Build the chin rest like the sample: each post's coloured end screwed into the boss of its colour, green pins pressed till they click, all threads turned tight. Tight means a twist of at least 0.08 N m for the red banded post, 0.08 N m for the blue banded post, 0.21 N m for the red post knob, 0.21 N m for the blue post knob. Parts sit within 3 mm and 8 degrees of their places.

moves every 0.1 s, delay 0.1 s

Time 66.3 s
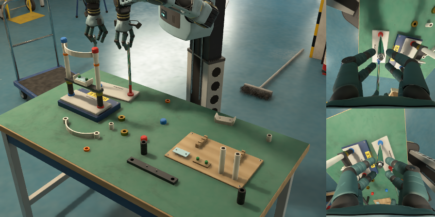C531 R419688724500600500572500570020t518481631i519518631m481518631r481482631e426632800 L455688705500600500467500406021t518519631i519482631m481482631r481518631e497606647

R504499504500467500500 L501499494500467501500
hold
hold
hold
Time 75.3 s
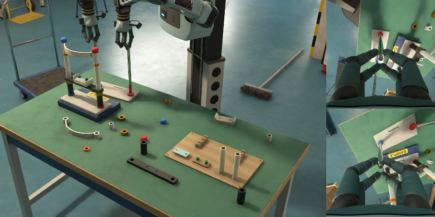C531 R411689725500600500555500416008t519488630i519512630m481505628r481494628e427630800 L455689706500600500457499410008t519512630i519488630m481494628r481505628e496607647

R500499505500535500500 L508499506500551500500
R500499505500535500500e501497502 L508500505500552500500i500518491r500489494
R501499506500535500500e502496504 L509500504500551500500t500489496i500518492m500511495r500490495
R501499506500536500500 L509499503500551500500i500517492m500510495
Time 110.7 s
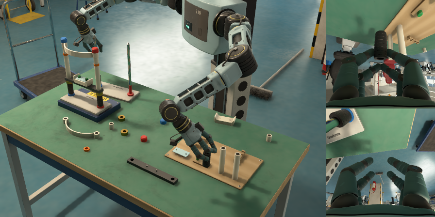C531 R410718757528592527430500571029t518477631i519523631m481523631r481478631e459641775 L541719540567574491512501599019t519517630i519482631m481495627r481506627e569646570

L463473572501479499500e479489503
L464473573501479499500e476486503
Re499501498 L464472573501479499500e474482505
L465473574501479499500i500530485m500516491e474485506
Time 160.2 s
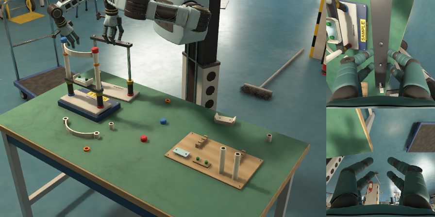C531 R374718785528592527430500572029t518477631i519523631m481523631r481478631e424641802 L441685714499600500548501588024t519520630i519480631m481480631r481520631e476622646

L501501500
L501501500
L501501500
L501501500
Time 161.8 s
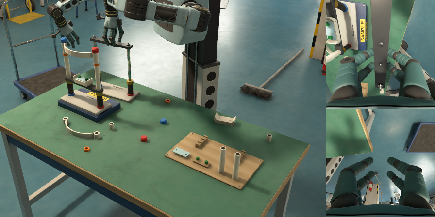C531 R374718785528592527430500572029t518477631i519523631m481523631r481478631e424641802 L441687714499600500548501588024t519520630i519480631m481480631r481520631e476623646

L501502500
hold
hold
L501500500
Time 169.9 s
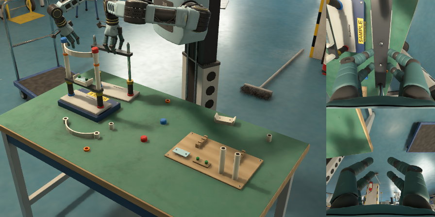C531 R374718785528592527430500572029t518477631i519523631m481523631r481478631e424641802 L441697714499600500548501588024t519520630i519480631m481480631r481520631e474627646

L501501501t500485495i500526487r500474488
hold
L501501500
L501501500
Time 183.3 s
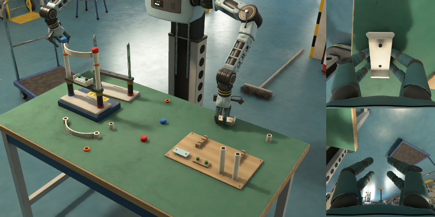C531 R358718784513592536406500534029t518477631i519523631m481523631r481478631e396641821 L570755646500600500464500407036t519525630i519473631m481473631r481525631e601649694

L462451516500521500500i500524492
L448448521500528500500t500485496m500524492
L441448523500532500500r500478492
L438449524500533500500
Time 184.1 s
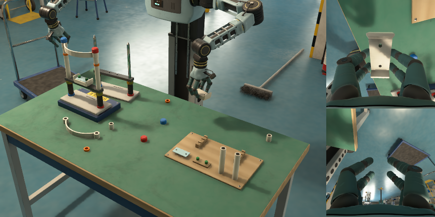C531 R358718784513592536406500534029t518477631i519523631m481523631r481478631e396641821 L540724658500600499420499440036t519525630i519473631m481473631r481525631e603644695

L436449525500535500500e462485476
L437449525500534500500e459482477
L437449525500534500500
L438449525501534500500
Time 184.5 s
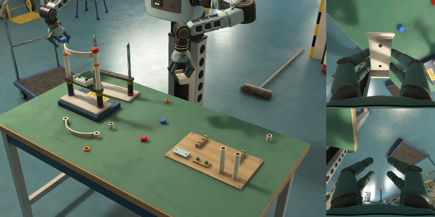C531 R358718784513592536406500534029t518477631i519523631m481523631r481478631e396641821 L519707666500600499403500476036t519525630i519473631m481473631r481525631e591639687

L438449526501534500500
L437449526501534501500t500486496i500523492m500523493r500479493
L437449525500533501500
L438450525500533501500
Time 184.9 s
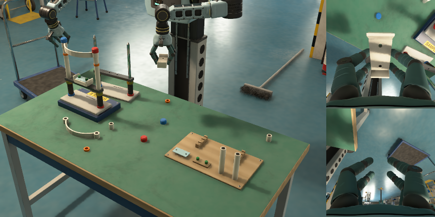C531 R358718784513592536406500534029t518477631i519523631m481523631r481478631e396641821 L498691674501600499401501514036t519525630i519473631m481473631r481525631e574632682

L438449525500533501500e437476502
L438449526500534501500e435475508
L438450526500534501500
L437455527500537501500
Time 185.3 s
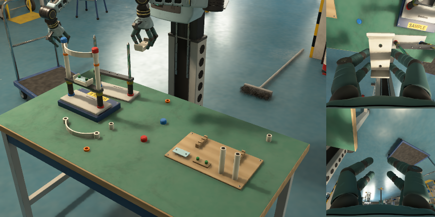C531 R358718784513592536406500534029t518477631i519523631m481523631r481478631e396641821 L477674682500600499413500550036t519525630i519473631m481473631r481525631e554625682

L437462529500539501500
L440482532500543501500
L446505534500546501500
L459533533500546501500
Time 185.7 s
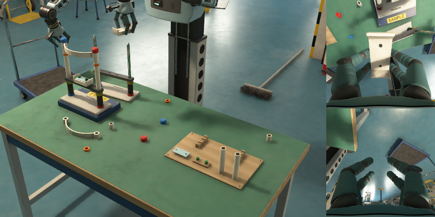C531 R358718784513592536406500534029t518477631i519523631m481523631r481478631e396641821 L456661692500600500443500582036t519525630i519473631m481473631r481525631e532620689

L471555531499544501500
L482570528499540501500
L489577526500537501500
L493580525500535501500
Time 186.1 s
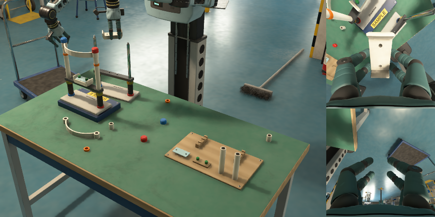C531 R358718784513592536406500534029t518477631i519523631m481523631r481478631e396641821 L444675702500600500490501600036t519525630i519473631m481473631r481525631e520627694

L495581524500534501500
L496580523500532501500
L496576521500529501500
L498564515500521501500
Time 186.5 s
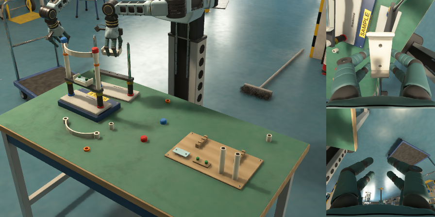C531 R358718784513592536406500534029t518477631i519523631m481523631r481478631e396641821 L441701711500600500529500596036t519525630i519473631m481473631r481525631e516639695

L500550509500513501500
L502532504
L503516502500503501500
hold
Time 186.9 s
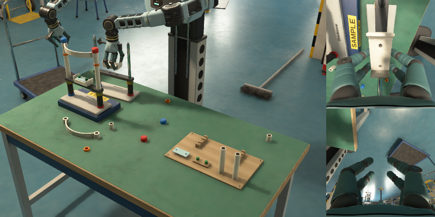C531 R358718784513592536406501534029t518477631i519523631m481523631r481478631e396641821 L440720715500600500547500588036t519525630i519473631m481473631r481525631e513648698

L502501500
hold
hold
L502501500
L502503500
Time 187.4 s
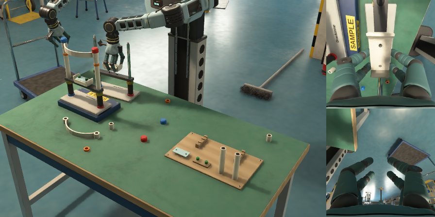C531 R358718784514592536406501534029t518477631i519523631m481523631r481478631e396641821 L440721715499600500548500588036t519525630i519473631m481473631r481525631e513649698

L502505500499500500500
L502506500
L502506500
L502506500
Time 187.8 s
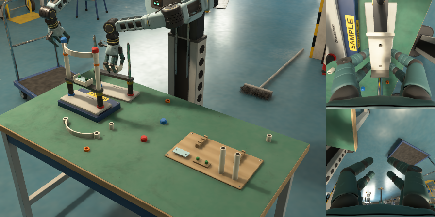C531 R358718784513592536406501534029t518477631i519523631m481523631r481478631e396641821 L440723715500600499548501588036t519525630i519473631m481473631r481525631e513649698

L502506499
L502507499
L502507500
L502507500
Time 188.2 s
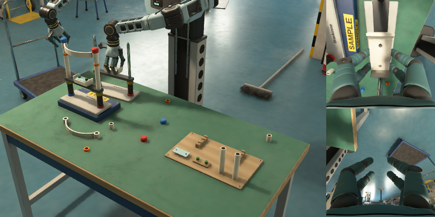C531 R358718784514592536406501534029t518477631i519523631m481523631r481478631e396641821 L440725714500600499548501588036t519525630i519473631m481473631r481525631e513651698

L501506501
L502507500
L501505500
hold
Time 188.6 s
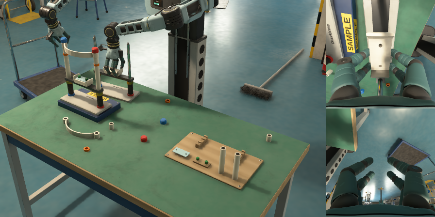C531 R358718784514592536406501534029t518477631i519523631m481523631r481478631e396641821 L440728714500600499548501588036t519525630i519473631m481473631r481525631e513652699

Lt500487497i500524491m500524492r500478493
hold
hold
Lt500487497i500522493m500522493r500479493
Lt500496501i500512498m500512499r500489499
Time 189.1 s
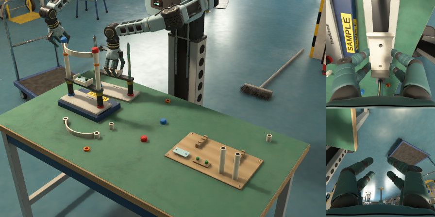C531 R358718784513592536406501534029t518477631i519523631m481523631r481478631e396641821 L440728714500600499548501588036t519526631i519473631m481473631r481526631e513652699

Lt500512504i500494503m500494503r500507503
Lt500531502i500474503m500475503r500527503
Lt500534499i500462499m500462499r500534500
Lt500526497i500467498r500533498
L502499501t500514497r500519497
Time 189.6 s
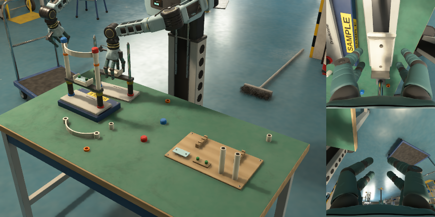C531 R358718784514592536406501534029t518477631i519523631m481523631r481478631e396641821 L440729714500600499548501588094t519557633i519447634m481447634r481552634e513652699

Li500492498m500492498r500510497
hold
L502495500499499500500t500492500i500507499m500508500r500493499
L502482500t500488500i500512500m500512500r500488500
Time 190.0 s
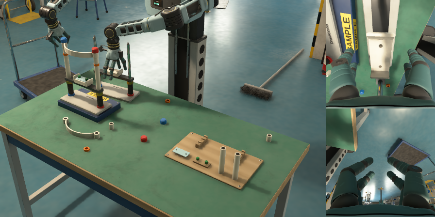C531 R358718784513592536406501534029t518477631i519523631m481523631r481478631e396641821 L440728714500600499548501588112t519566631i519435631m481435631r481565631e513652699

L503465499500497500500t500489500i500511500m500511500r500488500
L506448498500491500500t500489500i500511500m500511500r500489500
L509435495500484500500t500489500i500511500m500511500r500489500e511465488
L513427492500476500500t500489495i500511497m500511496r500489495e514462488
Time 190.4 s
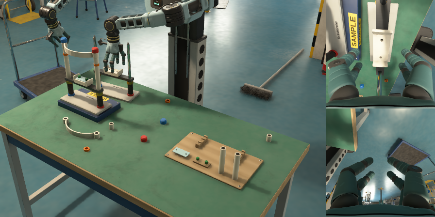C531 R358718784514592536406501534029t518477631i519523631m481523631r481478631e396641821 L441717714499600498543502590086t519550631i519448631m481449632r481551631e514648697

L516422489500469500500t500489489i500511491m500511490r500489490e516460489
L520420487501465500500t500484482i500514484m500515483r500483482e518460490
L524422485501461500500t500486485i500515483m500514484r500486484
L531431480501458500500t500491490i500512487m500511488r500489488
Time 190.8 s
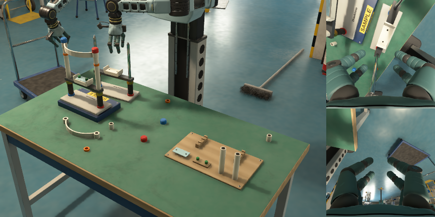C531 R358718784514592536406501534029t518477631i519523631m481523631r481478631e396641821 L445692710499600498510502599052t519532618i519464621m481465620r481534620e520635693

L539446473501454499500t500498499i500504498m500504498r500497498
L548470465501452499500t500500499i500501498m500501498r500500499
L554493460501453499500t500497498i500504498m500504498r500496498
L558516457500456499500t500492495i500513493m500512494r500487494
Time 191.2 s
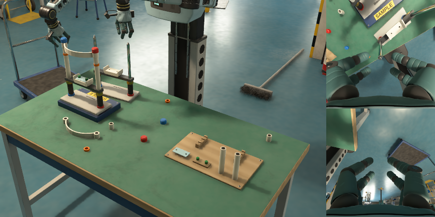C531 R358718784514592536406501534029t518477631i519523631m481523631r481478631e396641821 L458676701499600499460501592039t519527612i519472614m481472613r481528613e531625688

L559531457500459499500t500500499i500500499m500499499r500500499
L559541457500461499500t500502500i500498499m500498499r500502499
L558544458500463500500t500504502r500505501
L558546459500464500500m500498500
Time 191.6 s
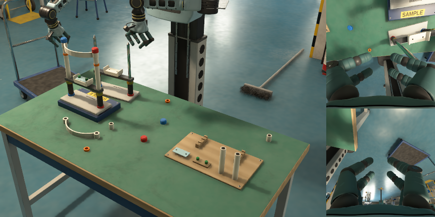C531 R358718784514592536406501534029t518477631i519523631m481523631r481478631e396641821 L476685686500600499423501564034t519525610i519475611m481475611r481525610e551629681

L558546459500464500500i500499500e550518500
L558546459500464500500r500501500e549516504
L558546459500465500500
L557545459500465500500
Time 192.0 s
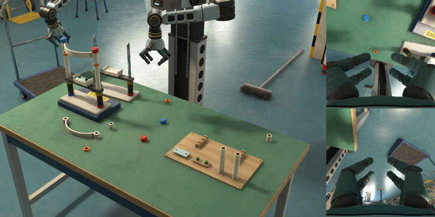C531 R358718784514592536406501534029t518477631i519523631m481523631r481478631e396641821 L494701672500600500404500528036t519527611i519474610m481474611r481526611e569635680

L557545459500465500500
L557545459500465500500
L557546459499465499500
L557545458499465499500
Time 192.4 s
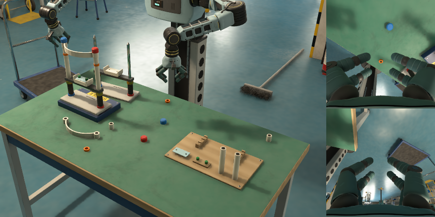C531 R358718784514592536406501534029t518477631i519523631m481523631r481478631e396641821 L513716658499600500401499488036t519527611i519474611m481474611r481526611e582641683

L557545459499465500500
L557545459499464500500e508511504
L555544460499465500500
L551541462499467500500
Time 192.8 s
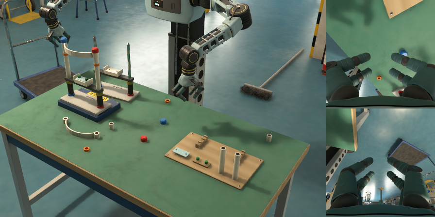C531 R358718784513592536406500534029t518477631i519523631m481523631r481478631e396641821 L531731644500600501414500449036t519527611i519474611m481474611r481526611e588646686

L547538465499471500500
L540532470499475500500
L532525476499480500500
L519515485498487500500
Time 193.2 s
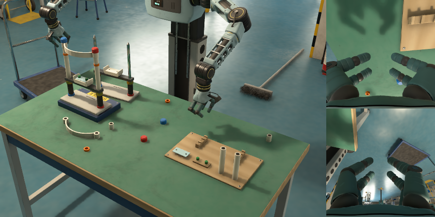C531 R358718784513592536406500534029t518477631i519523631m481523631r481478631e396641821 L546743633500600501435500424036t519527611i519474611m481474611r481526611e587650686

hold
L502501498
hold
hold
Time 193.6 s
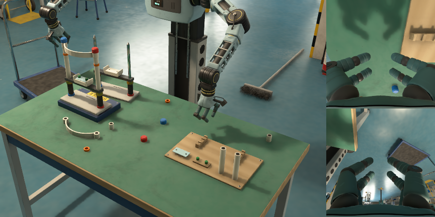C531 R358718784513592536406500534029t518477631i519523631m481523631r481478631e396641821 L549746630500600499442499419036t519527611i519474611m481474611r481526611e586652686

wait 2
B503500500
B511501500
B521501500
B531501500
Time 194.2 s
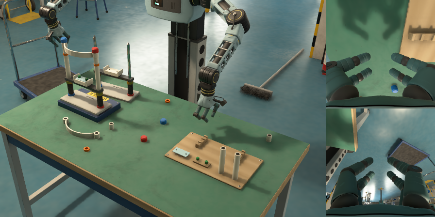C531 R358718783513592536406500534029t518477631i519523631m481523631r481478631e395641819 L549746629500600499442499419036t519527611i519474611m481474611r481526611e585652684

B539502500
B545502500
B550502501
B552502501
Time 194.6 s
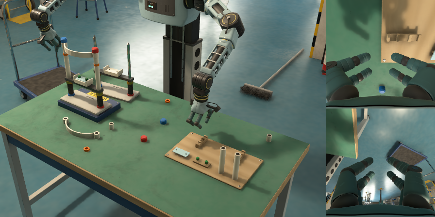C531 R349718770513592536406500534029t518477631i519523631m481523631r481478631e386641806 L540746615500600499441499419036t519527611i519474611m481474611r481526611e576652671

B552503500
B551503500
B547502500
B541502501
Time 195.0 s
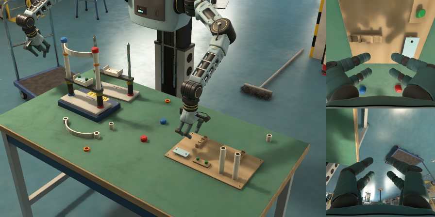C531 R336718751513592536406500534029t518477631i519523631m481523631r481478631e374641788 L527746597500600499442499419036t519527611i519474611m481474611r481526611e564652653

B534502500
L502498503500500500500 B526501500
B516500500
hold
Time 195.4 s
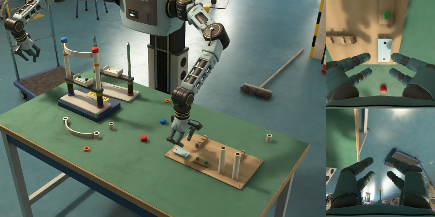C531 R328718738513592536406500534029t518477631i519523631m481523631r481478631e365641776 L519746584500600499442499419036t519527611i519474611m481474611r481526611e556652640

hold
hold
hold
hold
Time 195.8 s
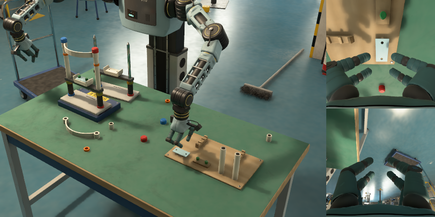C531 R327718737513592536406500534029t518477631i519523631m481523631r481478631e364641774 L519746584500600499442499419036t519527611i519474611m481474611r481526611e555652639

hold
hold
hold
L501501502t500500499i500500499m500500499r500499499
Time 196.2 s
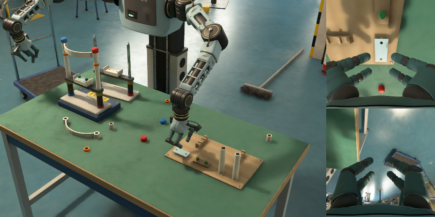C531 R327718737513592536406500534029t518477631i519523631m481523631r481478631e364641774 L518746583500600500442500419036t519527611i519474611m481474611r481526611e554652639

L500511501t500499499i500502499m500502499r500498499
L499523500t500496498i500506497m500506497r500494497
L498530500501501500500t500499499i500502499m500502499r500498499
L499529500i500499500m500499500r500501500
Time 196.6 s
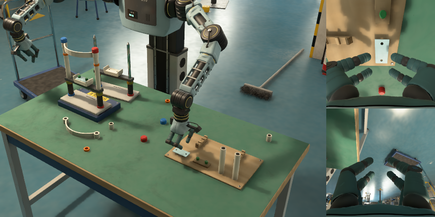C531 R327718737513592536406500534029t518477631i519523631m481523631r481478631e364641774 L518749583500600500442500419033t519525610i519476609m481476609r481524609e553653639

L500520501
hold
hold
L500500501
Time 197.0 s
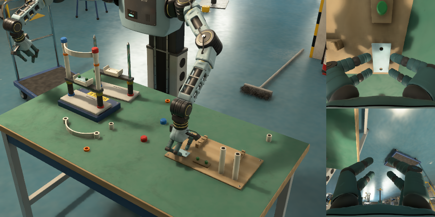C531 R327718737513592536406500534029t518477631i519523631m481523631r481478631e364641774 L518757583500600501441500419033t519525609i519475609m481475609r481525609e549658638

hold
hold
L500500500t500495500i500505500m500505500r500495500
L500501500
L500501500t500495500i500505500m500505500
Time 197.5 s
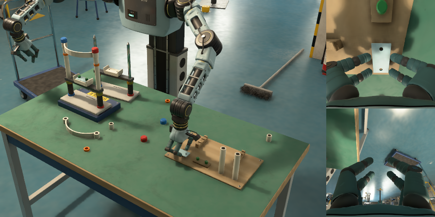C531 R327718737513592536406500534029t518477631i519523631m481523631r481478631e364641774 L518757583500600500441500419032t519524609i519476609m481476609r481524609e548658638

Lt500498498i500503498m500503498r500497498
Lt500498498i500504497m500504497r500496497
Li500504497
Lt500498500i500504499m500504499r500496499
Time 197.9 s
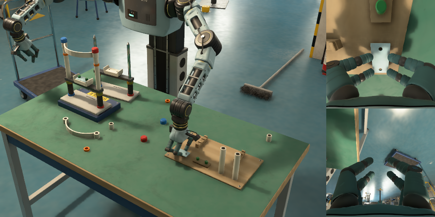C531 R327718737513592536406500534029t518477631i519523631m481523631r481478631e364641774 L518757583500600500441500419023t519520608i519480608m481480608r481520608e548658638

Lt500497500i500504499m500504499r500496499
Lt500497499i500505498m500505498r500495498
L501500501i500506497m500506497
Lt500496498r500494497
L501499501i500507496m500507496
L501498501t500495497i500508496m500508496r500493496
Lr500492495
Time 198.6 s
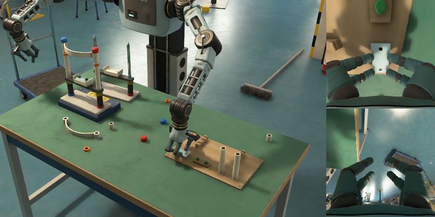C531 R327718737513592536406500534029t518477631i519523631m481523631r481478631e364641774 L518757583500600500441500419022t519519608i519481608m481481608r481519608e548658638

L501496501i500509495m500509495r500491495
L500493501t500494496i500510494m500510494
L500488501
L499482503500501500500
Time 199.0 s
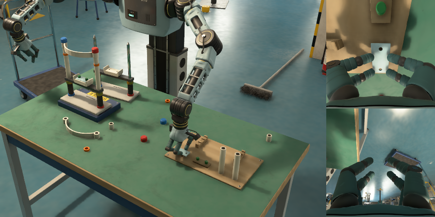C531 R327718737513592536406500534029t518477631i519523631m481523631r481478631e364641774 L518756583500600500441500419022t519519608i519481608m481481608r481519608e549658638

L493473513500507500500
L485465527500514500500
L476460542500522500500
L469457552500528500500
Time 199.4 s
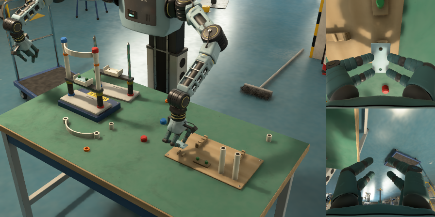C531 R327718737513592536406500534029t518477631i519523631m481523631r481478631e364641774 L515747587500600500434500425022t519519608i519481608m481481608r481519608e554653639

L465455558500531500500
L463455561500533500500
L462454563501534500500
L462454563501535500500
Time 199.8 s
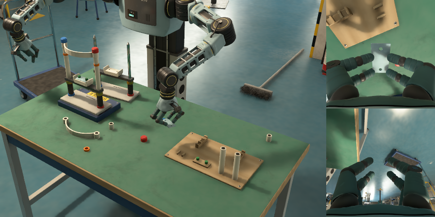C531 R327718737513592536406500534029t518477631i519523631m481523631r481478631e364641774 L504733606500600499412499452022t519519608i519481608m481481608r481519608e563647643

L463454563501535500500e499488498
L462455564501534500500
L463455564502534500500
L463455564502534500500
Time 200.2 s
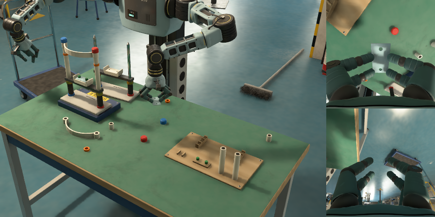C531 R327718737513592536406500534029t518477631i519523631m481523631r481478631e364641774 L491718627500600498401500489022t519519608i519481608m481481608r481519608e564643643

L463455563502535500500
L463455563501535500500
L463455563501535500500e455481482
L462454564501534500500e446478483
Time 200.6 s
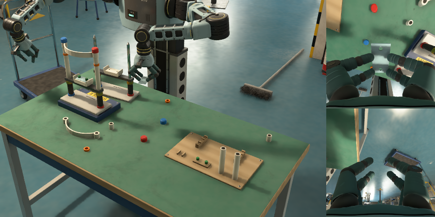C531 R327718737513592536406500534029t518477631i519523631m481523631r481478631e364641774 L479703647499600499404500527022t519519608i519481608m481481608r481519608e556639639

L462454564501534500500e440474486
L463455564501535499500e433473491
L463455564501535499500
L463455565501535500500
